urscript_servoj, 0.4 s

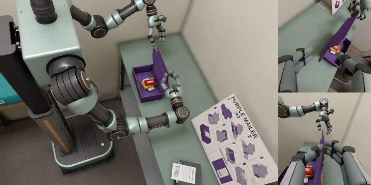R joints 18 12 72 103 -85 -17, 548 -103 234, 15 99 2, 94 -15 29, 0, tips 0 -9 144, 12 7 146, -12 4 145. L joints 32 6 87 46 -107 47, 582 128 240, 11 -62 -78, -87 -44 23, 60, tips 0 39 146, 12 -38 146, -12 -38 146. Torso joints 818. Base. Camera 101 -622 1136, 25 44 -86, 94 -34 10
servoj([0.3181, 0.2161, 1.2505, 1.7934, -1.4855, -0.2943]) # right
rq_move(255) # right
set_thumb([0.000, -0.009, 0.144]) # right
set_index([0.012, 0.007, 0.146]) # right
set_middle([-0.012, 0.004, 0.145]) # right
servoj([0.5636, 0.0964, 1.5223, 0.7987, -1.8677, 0.8262]) # left
rq_move(134) # left
set_thumb([0.000, 0.039, 0.146]) # left
set_index([0.012, -0.038, 0.146]) # left
set_middle([-0.012, -0.038, 0.146]) # left
set_torso([0.818])
set_base([0.000, 0.000, 0.0000])

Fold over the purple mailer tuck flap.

servoj([0.2886, 0.2112, 1.2273, 1.8155, -1.5074, -0.8571]) # right
set_thumb([0.000, 0.015, 0.130]) # right
set_index([0.012, -0.016, 0.135]) # right
set_middle([-0.012, -0.012, 0.137]) # right
servoj([0.5696, 0.0954, 1.5099, 0.7967, -1.8645, 0.8223]) # left
set_base([0.000, 0.000, 0.0001])
